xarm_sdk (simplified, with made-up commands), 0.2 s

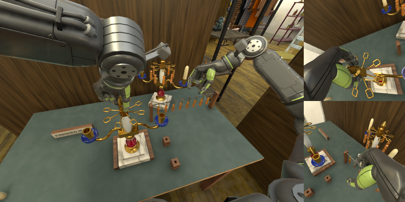R 440 -305 280, -25 43 -87, 87 50 0, 20, tips 15 22 125, 15 71 126, 7 44 74, -10 40 66, -22 39 60. L 384 0 317, 0 0 -100, -92 -39 0, 30, tips 15 -24 124, 24 -69 125, 6 -69 125, -10 -40 66, -21 -39 60. Base. Head -15 42. Camera 102 -24 570, 72 -19 -67, -26 -97 0
right.set_servo_cartesian([440.3, -305.4, 280.1, -179.7, -30.0, 119.8])
right.set_gripper_position(177)
right.move_thumb(14.9, 22.4, 124.7)
right.move_index(15.1, 71.3, 125.6)
right.move_middle(6.7, 43.6, 73.6)
right.move_ring(-10.1, 40.3, 66.2)
right.move_little(-21.7, 39.5, 59.6)
left.set_servo_cartesian([384.2, -0.4, 316.6, 179.9, 0.2, -66.8])
left.set_gripper_position(263)
left.move_thumb(15.1, -24.3, 123.9)
left.move_index(23.9, -68.7, 125.3)
left.move_middle(6.5, -69.4, 125.1)
left.move_ring(-9.8, -40.1, 66.1)
left.move_little(-21.4, -39.1, 59.8)
base.move(0.0, 0.0, 0.0)
head.move(-15.0, 41.9)

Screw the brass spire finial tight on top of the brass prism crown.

right.set_servo_cartesian([440.3, -305.1, 280.2, -179.7, -30.0, 119.8])
right.set_gripper_position(176)
right.move_thumb(14.9, 21.9, 124.8)
right.move_index(15.0, 71.0, 125.6)
right.move_middle(6.6, 43.7, 73.8)
right.move_little(-21.7, 39.6, 59.0)
left.set_servo_cartesian([383.3, -1.4, 316.7, 179.9, 0.3, -43.3])
left.set_gripper_position(258)
left.move_thumb(15.3, -24.5, 123.9)
left.move_index(23.8, -68.0, 125.3)
left.move_ring(-9.9, -40.1, 66.3)
left.move_little(-21.2, -39.2, 59.8)
base.move(-0.1, 0.0, 0.0)
